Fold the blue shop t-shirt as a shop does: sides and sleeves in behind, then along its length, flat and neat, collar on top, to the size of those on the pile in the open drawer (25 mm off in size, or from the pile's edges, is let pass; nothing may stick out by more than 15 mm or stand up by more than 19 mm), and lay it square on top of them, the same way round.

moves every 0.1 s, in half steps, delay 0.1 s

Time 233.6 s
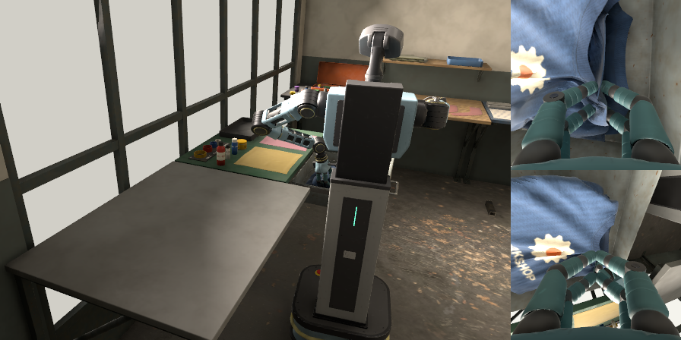C524 R624684703466592479471469409000t518493630i519506630m481506630r481493630e700608670 L594714698528595512454524415000t519511629i519496627m481493628r481508629e509632678

Rm500497498
Ri500497499
hold
Rm500497499
Rr500503499
Rt500500501i500500501m500500501r500500501
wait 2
Rt500505496i500489494m500490494r500510494
Rt500516489i500474482m500474482r500526482
Rt500523484i500465471m500465472r500534472
Rt500516490i500474481m500474481r500526481
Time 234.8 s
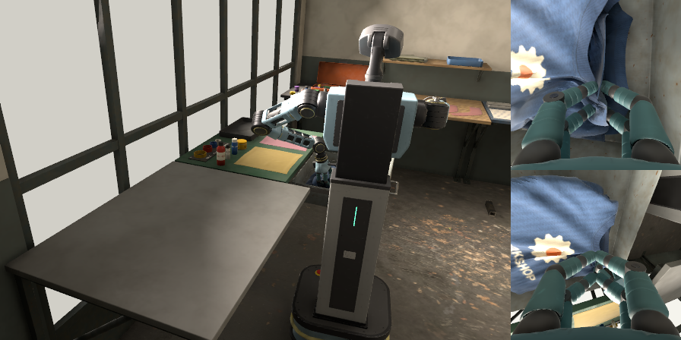C524 R624684703466592479471469409000t518494628i519504629m481505629r481495629e700608670 L594714698528595512454524415000t519511629i519496627m481493628r481508629e509632678

Rt500509495i500483489m500483489r500517489
Rt500503498i500493495m500492495r500507495
Rt500497501i500502500m500501500r500498500
Rt500497501m500501500
Rm500501500
Rt500506497i500490494m500490494r500510494
Rt500517490i500475483m500475483r500525483
Rt500524484i500467472m500467472r500533472
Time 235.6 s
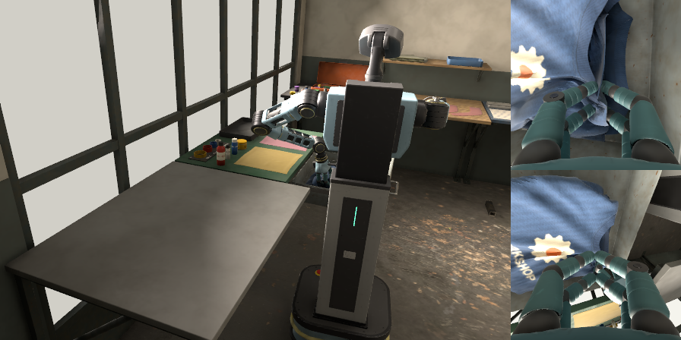C524 R624684703466592479471469409000t518493628i519504628m481506628r481494628e700608670 L594714698528595512454524415000t519511629i519496627m481493628r481508629e509632678

Rt500517490i500475482m500475482r500525482
Rt500510494i500484489m500484489r500516489
Rt500503499i500493496m500493496r500507496
Rt500497502i500502501m500502501r500498501
Rt500496502i500504502m500504502r500496502
hold
Rt500506497i500491495m500492495r500508495
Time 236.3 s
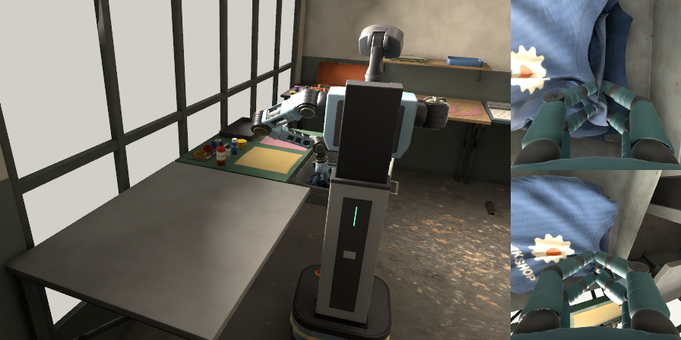C524 R624684703466592479471469409001t518490629i519507629m481508629r481492629e700608670 L594714698528595512454524415000t519511629i519496627m481493628r481508629e509632678

Rt500518490i500475483m500476483r500524483
Rt500525484i500467472m500467472r500533472
Rt500519488i500473479m500473479r500527479
Rt500513493i500481487m500481487r500519488
Rt500507497i500489494m500490494r500510494
Rt500501500i500498499m500498499r500502499
Rt500495502i500506503m500504503r500495503
Ri500505502
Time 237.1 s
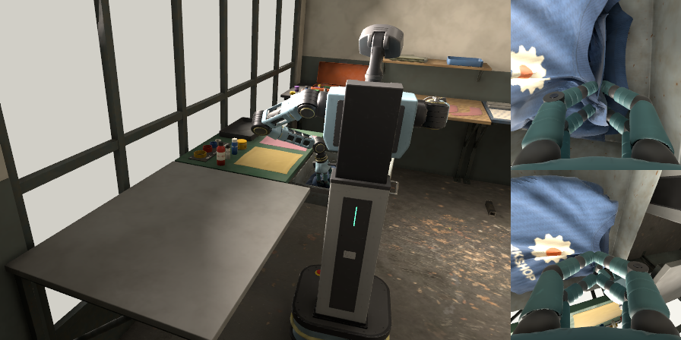C524 R624684703466592479471469409000t518491629i519505628m481507627r481493627e700608670 L594714698528595512454524415000t519511629i519496627m481493628r481508629e509632678

hold
Rt500508496i500489494m500488494r500512494
Rt500520489i500473482m500472481r500528482
Rt500526484i500466472m500466472r500534472
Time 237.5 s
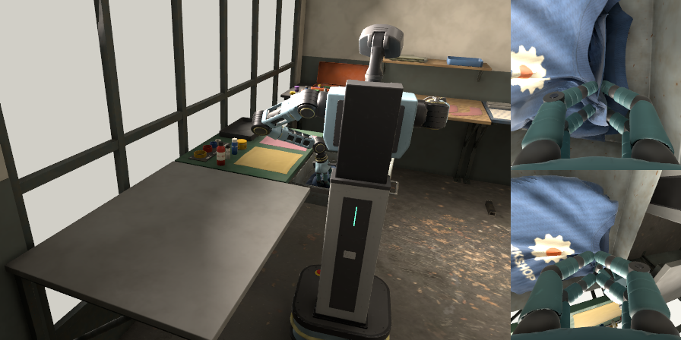C524 R624684703466592479471469409000t518493627i519503626m481505627r481495627e700608670 L594714698528595512454524415000t519511629i519496627m481493628r481508629e509632678

Rt500519488i500473479m500472478r500528478
Rt500513493i500481487m500480486r500520486
Rt500507497i500489494m500488493r500511493
Rt500500501i500498499m500497498r500502499
Rt500496502i500505503m500504502r500495502
Rt500496502m500504502
hold
Rt500510495i500486492m500486492r500515492
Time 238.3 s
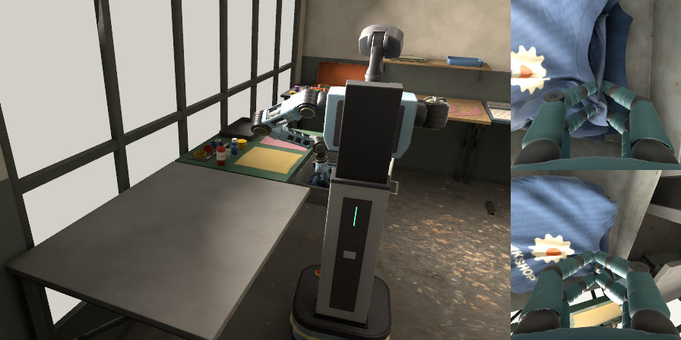C524 R624684703466592479471469409002t518489630i519507629m481509629r481491628e700608670 L594714698528595512454524415000t519511629i519496627m481493628r481508629e509632678

Rt500522487i500471479m500470479r500530480
Rt500524483i500467472m500467472r500533473
Rt500517490i500475482m500474481r500525482
Rt500511494i500483489m500482488r500517489
Rt500504498i500492495m500491495r500508495
Rt500498501i500501500m500500501r500499500
Rt500496502i500506502m500504502r500495502
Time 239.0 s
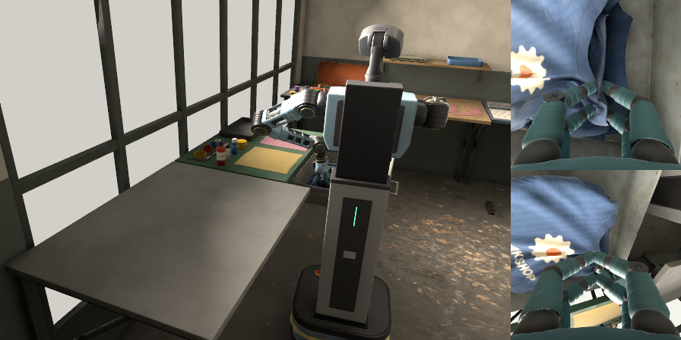C524 R624684703466592479471469409000t518492628i519504627m481506627r481494627e700608670 L594714698528595512454524415000t519511629i519496627m481493628r481508629e509632678

Rt500496502i500505502m500504502r500496502
Rt500502499i500497498m500496497r500504498
Rt500515492i500479487m500478486r500522487
Rt500525484i500467474m500466473r500534474
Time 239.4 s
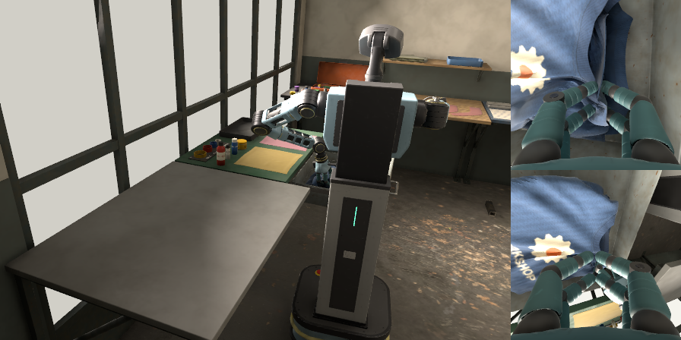C524 R624684703466592479471469409000t518492628i519504626m481505627r481494627e700608670 L594714698528595512454524415000t519511629i519496627m481493628r481508629e509632678

Rt500520488i500472479m500471478r500529478
Rt500514493i500481487m500479486r500521486
Rt500508496i500489493m500487492r500513492
Rt500501500i500498499m500496498r500504498
Rt500495503i500507504m500505503r500495503
Ri500506503
Rt500497501
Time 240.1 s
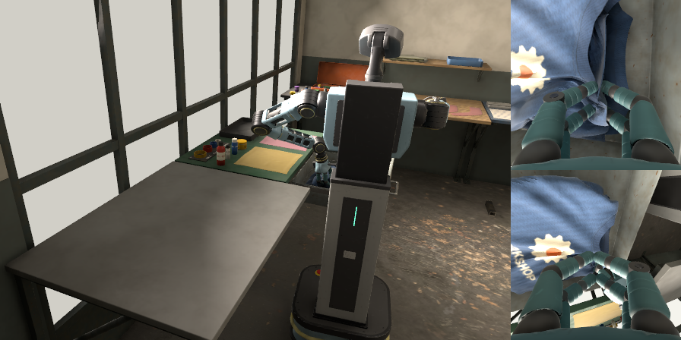C524 R624684703466592479471469409002t518489630i519507628m481508629r481492628e700608670 L594714698528595512454524415000t519511629i519496627m481493628r481508629e509632678

Rt500511495i500486493m500485492r500515492
Rt500522487i500471480m500470479r500530479
Rt500524484i500467473m500466472r500533472
Rt500517490i500476482m500474481r500526481
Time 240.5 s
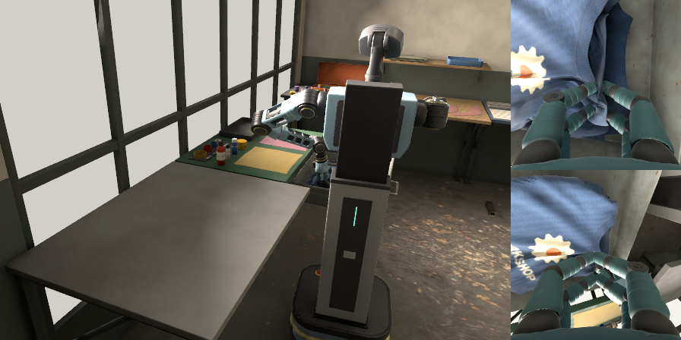C524 R624684703466592479471469409000t518492628i519503626m481506627r481494627e700608670 L594714698528595512454524415000t519511629i519495627m481493628r481508629e509632678

Rt500511495i500484490m500482489r500517489
Rt500504498i500493496m500491495r500509495
Rt500498501i500502501m500501500r500499500
Rt500495502i500506503m500505502r500495502
Rr500496502 L499500497
R506498499502500497500t500505498i500494497m500494497r500506497 L498500499499502502500
R510496500503500495500t500518491i500477485m500477485r500523485 L496502499
R514494500506502492500t500526483i500466472m500465472r500535472 L493502503499504504500
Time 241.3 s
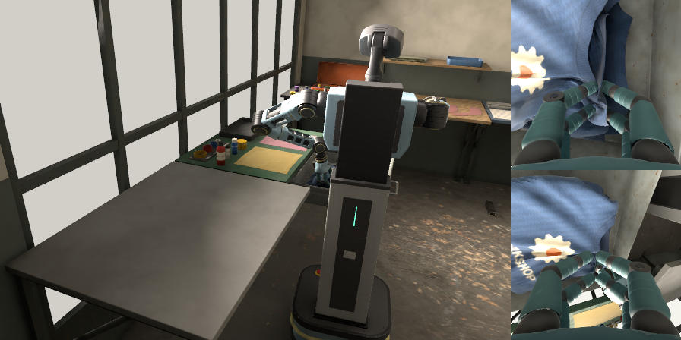C524 R624684703467592480471470409000t518492628i519505627m481506627r481494627e700607670 L593714698528595512454524415000t519511629i519496627m481493628r481508629e509632678

R516494501507502490500t500520487i500472478m500471478r500528478 L492502502501506506500
R521492502508502488500t500513493i500480487m500479487r500520487 L489502502500506507500
R522492503507502486500t500507497i500489494m500488493r500512494 L489502502500506507500
R525492502508502484500t500501500i500498499m500497499r500503499 L486502503499506509500
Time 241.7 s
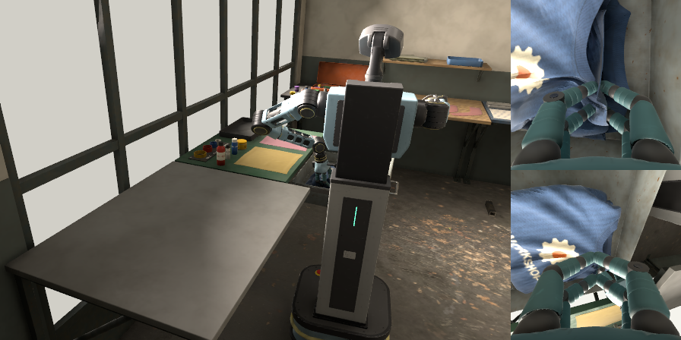C524 R627683704471594483469474409000t518493628i519503626m481505627r481495626e701605670 L592714699526596511451523416000t519511629i519496627m481493628r481508629e509631679

R525492502510502482500t500496503i500506503m500505503r500495503 L485502504500506510500
R527490503510500482500t500496502m500504502 L485502504500508510500
R528490502510500482500 L485502504500508510500
R528490502511502481500t501511494i500484491m500484491r500516491 L485502504500506510500
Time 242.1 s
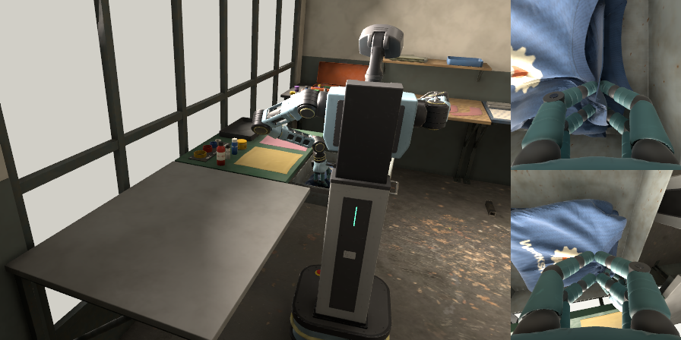C524 R631682705480597488466482408002t518489630i519508628m481509629r481491629e701601670 L590715699521597510447520418000t519511629i519496627m481494628r481508629e509631679

R528490502512502482500t501523486i500469478m500469478r500531478 L485502504500506510500
R527490503512502482500t500524484i500467473m500467473r500533472 L485502504502506511500
R527490503510502482500t500517490i500477483m500475482r500525482 L486502503502506511500
R524490504508502484500t500510494i500485490m500483489r500517489 L486500503502506511500
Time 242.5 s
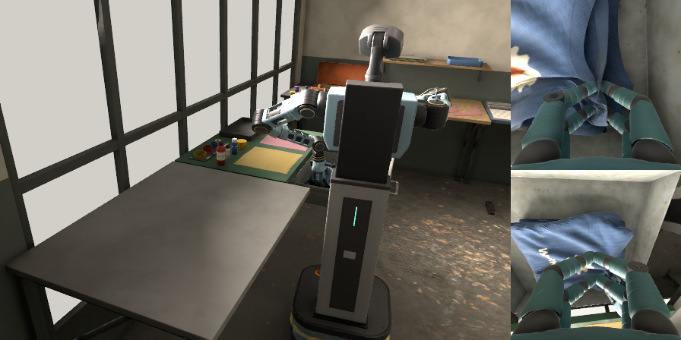C524 R635681705490599495464491407000t519493628i519503626m481505627r481495627e701597670 L587715700516598510443517420000t519511629i519496627m481494628r481508629e510631680

R523492501508502484500t500504498i500493496m500492496r500508496 L486500503502504508500
R522492503509500487500t500498501i500503501m500501501r500498501 L486500503502504508500
R521494502507500490500t500496502i500506503m500505502r500495502 L487500501502502508500
R518494502m500504502 L490500500502502508500
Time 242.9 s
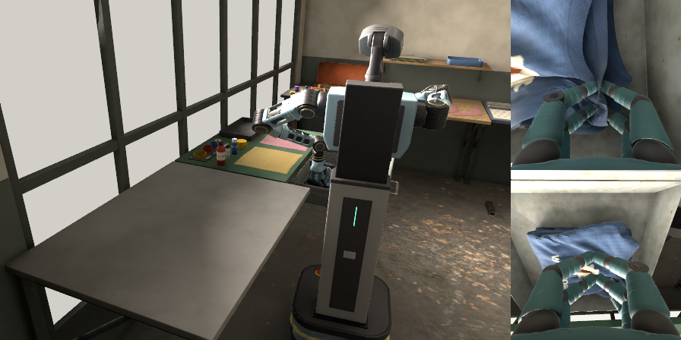C524 R639680706498600499463498407000t519491629i519505627m481507628r481493628e700594670 L585716701512599510440515421000t519511629i519496627m481494628r481508629e510631680

R516494501t500505499i500494498m500494497r500506497 L493500500503502507500
Rt500517491i500476485m500477485r500524485
Rt500526483i500465472m500465472r500535472 L497500501
Rt500520487i500472478m500471478r500529478
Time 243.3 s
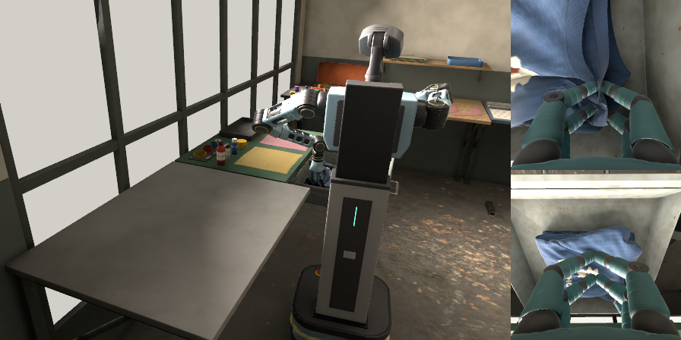C524 R641679707500600500463500407000t519493628i519503627m481505627r481495627e701593670 L583716701509599511439514422000t519511629i519496627m481494628r481508629e510631680

Rt500514492i500480486m500479486r500521486
Rt500507496i500488493m500488493r500512493
Rt500501500i500497499m500497499r500503499
Rt500496502i500505502m500505502r500495502
Rt500496502i500506502m500504502r500496502
Ri500504501
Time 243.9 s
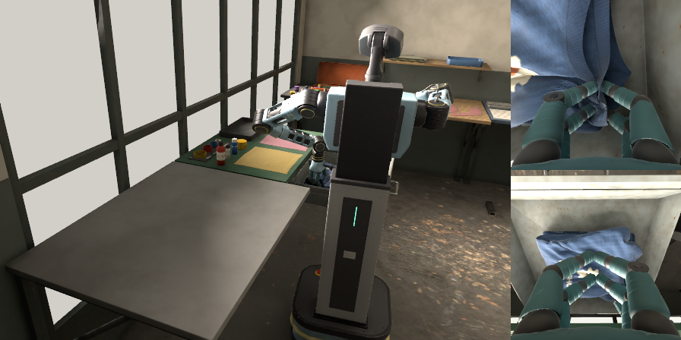C524 R641679707500600500463500407001t519490630i519507628m481508628r481492628e701593670 L583716702509599511439514422000t519511629i519496627m481494628r481508629e510631680

Rt500507497i500491496m500490496r500510496
Rt500519490i500474484m500474484r500526484
Rt500526483i500465472m500466472r500534472
Rt500519489i500474481m500473480r500527480
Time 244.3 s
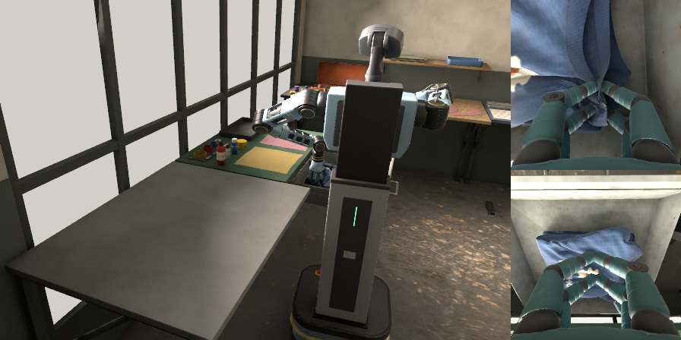C524 R641679707500600500463500407000t519492628i519503626m481505627r481495627e701593670 L583716702509599511439514422000t519511629i519496627m481494628r481508629e510631680

Rt500513493i500482488m500481487r500519487
Rt500506497i500491495m500490494r500510494
Rt500500501i500501500m500499499r500501499
Rt500496502i500505502m500505502r500495502 L502498501
Ri500505502m500504502r500496502 L503498507501498498500
Rt500501499i500498499m500498499r500502499 L503498509
Rt500515492i500480488m500480488r500521488 L504498512504496498500
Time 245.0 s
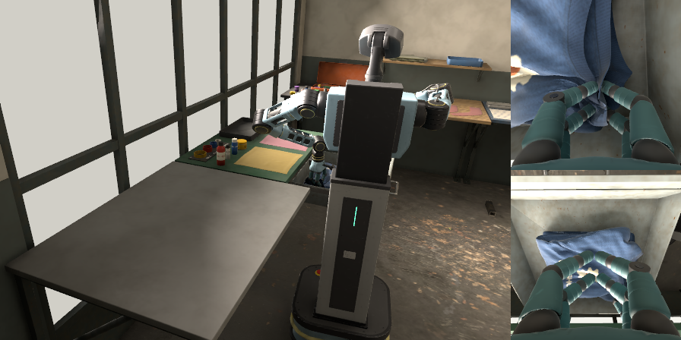C524 R641679707500600500463500407001t519490630i519507628m481508628r481491628e701593670 L584716702509599511440515422000t519511629i519496627m481494628r481508629e510631681

Rt500525484i500468475m500467474r500533474 L504498515504496498500
Rt500521486i500471477m500470476r500530476 L506498516504496498500
Rt500515491i500479485m500478484r500522484 L506496516504496498500
Rt500508496i500487493m500486492r500514492 L508496517504496498500
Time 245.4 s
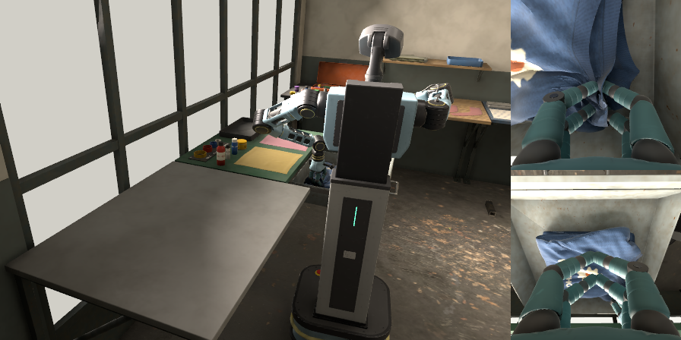C524 R641679707500600500463500407000t519493628i519503626m481505626r481495626e701593670 L584716705510599513442517421000t519511629i519496627m481494628r481508629e511631681

Rt500502499i500496498m500495498r500505498 L507496519505496496500
Rt500496502i500506502m500504502r500495502 L505498518505494496500
Rt500496502i500506502m500504502r500495502 L504498515
Ri500505502 L505498513504496498500
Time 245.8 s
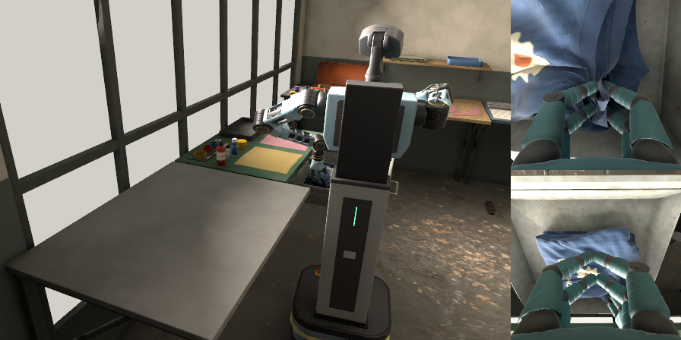C524 R641679707500600500463500407001t519489629i519507627m481508628r481492628e701593670 L585715708511598516444520419000t519511629i519496627m481494628r481508629e511631681

Rt500509496i500488494m500487494r500513494 L504498512
Rt500521488i500472482m500472481r500529481 L503498509
Rt500525483i500466473m500467472r500534472
Rt500518489i500475481m500474480r500527480 L502498501
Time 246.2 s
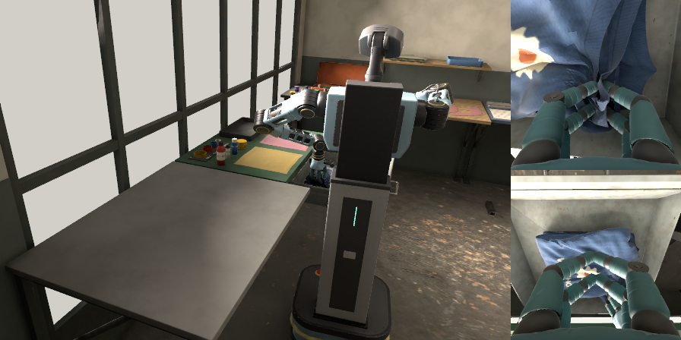C524 R641679707500600500463500407000t519493628i519503626m481505627r481495627e701593670 L586715710512598517445521419000t519511629i519495627m481494628r481508629e512631681

Rt500512494i500483489m500482488r500518488
Rt500506498i500491496m500490495r500510495
Rt500499501i500501501m500499500r500501500
Rt500496502i500506503m500505502r500495502
Ri500505502
Rm500503501r500497501
Rt500511495i500486492m500485492r500515492
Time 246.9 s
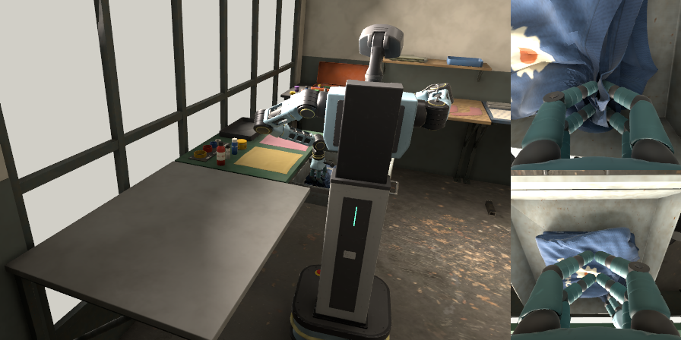C524 R641679707500600500463500407002t519489630i519507628m481509628r481491629e701593670 L586715710512598517445521419000t519511629i519495627m481494628r481508629e512631681

Rt500522487i500471479m500470479r500530479
Rt500524484i500467473m500467473r500534473
Rt500519487i500473479m500472478r500528478
Rt500513492i500481487m500480486r500521486
Rt500507497i500489494m500488493r500512493
Rt500501500i500498499m500497499r500503499
Rt500495503i500506503m500505503r500495503
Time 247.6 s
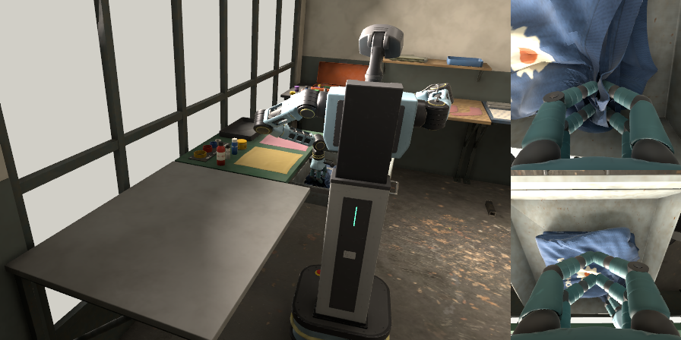C524 R641679707500600500463500407000t519492628i519503626m481506627r481494627e701593670 L586715710512598517445521419000t519511629i519495627m481494628r481508629e512631681

Rt500496502m500504502r500496502
Rt500498500i500503501m500501500r500499500
Rt500512494i500484491m500482490r500518490
Rt500523486i500469477m500468477r500532477
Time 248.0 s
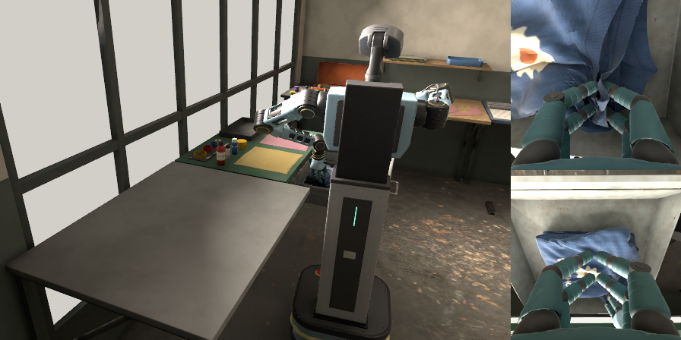C524 R641679707500600500463500407000t519492628i519505627m481506627r481494627e701593670 L586715710512598517445521419000t519511629i519495627m481494628r481508629e512631681

Rt500522486i500470476m500469475r500531475
Rt500515491i500478484m500477483r500523483
Rt500509496i500487492m500485491r500515491
Rt500503499i500496498m500494497r500506497
Rt500496502i500505503m500504502r500497502
Rt500495502i500506503m500505502r500496502
hold
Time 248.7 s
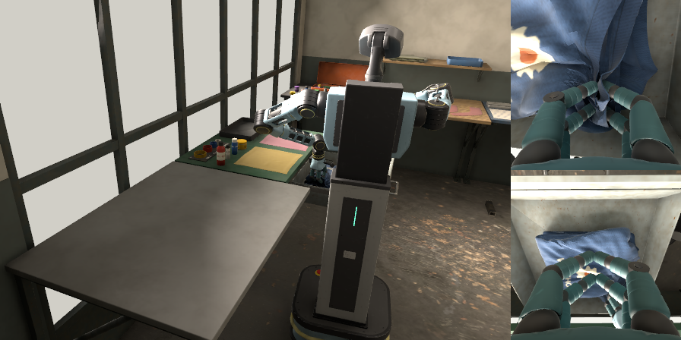C524 R641679707500600500463500407001t519490629i519506628m481508628r481492629e701593670 L586715710512598517445521419000t519511629i519495627m481494628r481508629e512631681

Rt500508497i500490495m500489495r500511495
Rt500520489i500473482m500473482r500527482
Rt500526483i500466472m500466472r500534472
Rt500519488i500474480m500473479r500527479
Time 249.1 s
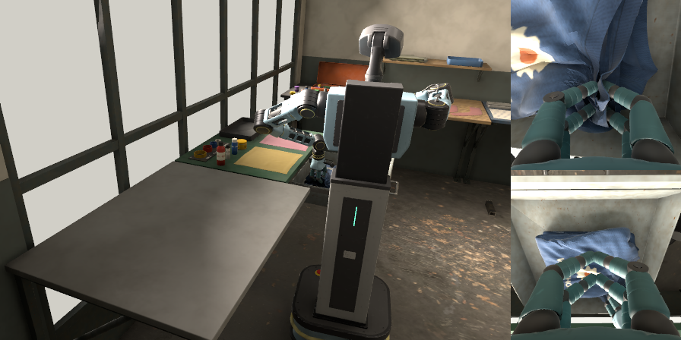C524 R641679707500600500463500407000t519492628i519504626m481506627r481494627e701593670 L586715710512598517445521419000t519511629i519495627m481494628r481508629e512631681

Rt500513493i500482488m500481487r500519487
Rt500506497i500490494m500489494r500511493
Rt500500501i500499500m500499500r500501499
Rt500496502i500506503m500505502r500495502
Rr500496502
Rt500500499i500501500m500499500r500501500
Rt500513493i500482489m500481489r500519489
Rt500523486i500468476m500468476r500533475
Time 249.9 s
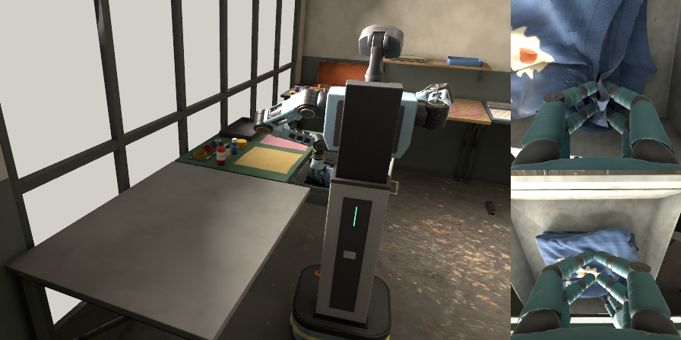C524 R641679707500600500463500407000t519492628i519504627m481506627r481494628e701593670 L586715710512598517445521419000t519511629i519495627m481494628r481508629e512631681

Rt500521486i500470475m500469475r500531474
Rt500515491i500478484m500477484r500523483
Rt500509496i500486492m500486491r500515491
Rt500502499i500495497m500494497r500506497
Rt500496502i500505502m500504502r500497502
Rt500495502i500506502m500505502r500496502
Ri500505502m500504502
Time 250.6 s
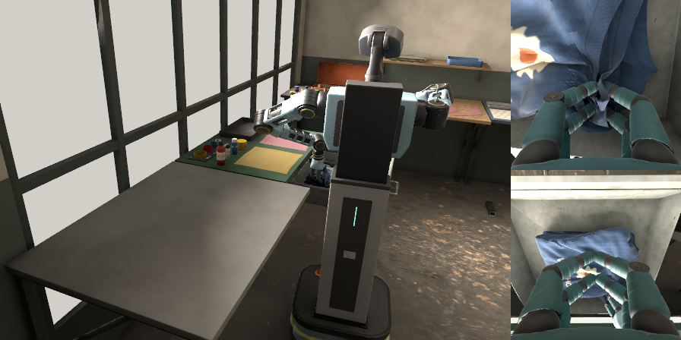C524 R641679707500600500463500407001t519490629i519506627m481508628r481492628e701593670 L586715710512598517445521419000t519511629i519495627m481494628r481508629e512631681

Rt500508497i500490495m500489495r500511494
Rt500520489i500474483m500473482r500527482
Rt500526484i500466473m500466472r500534473
Rt500519489i500474481m500473480r500527480
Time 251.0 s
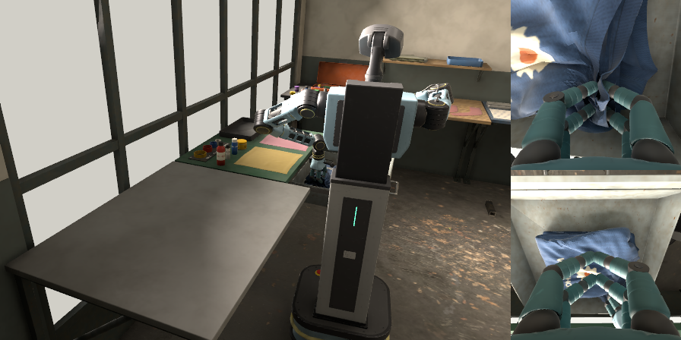C524 R641679707500600500463500407000t519493628i519503626m481505627r481495627e701593670 L586715710512598517445521419000t519511629i519495627m481494628r481508629e512631681

Rt500513494i500482489m500481488r500519488
Rt500506497i500491495m500489494r500510494
Rt500500501i500500501m500498499r500501499
Rt500496502i500506503m500505502r500495502
Rr500496502
Rm500503502
Rt500508497i500489495m500488495r500512495
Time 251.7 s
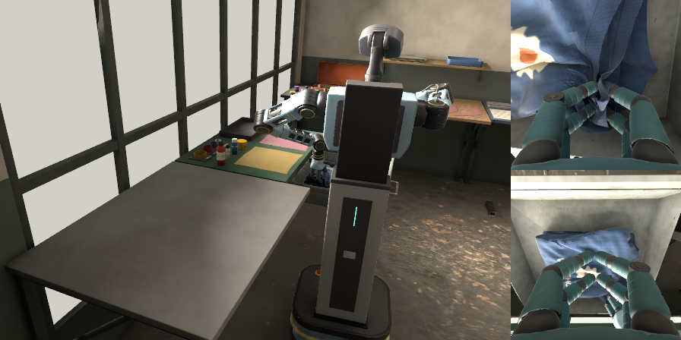C524 R641679707500600500463500407003t519489630i519508628m481509629r481491629e701593670 L586715710512598517445521419000t519511629i519495627m481494628r481508629e512631681

Rt500520489i500473482m500472482r500528482
Rt500526483i500466472m500466472r500534472
Rt500518489i500474481m500474480r500526481 L499500497
Rt500512494i500483489m500482488r500518489 L496500495499500502500
Rt500505498i500491496m500491495r500509495 L494500491496500502500
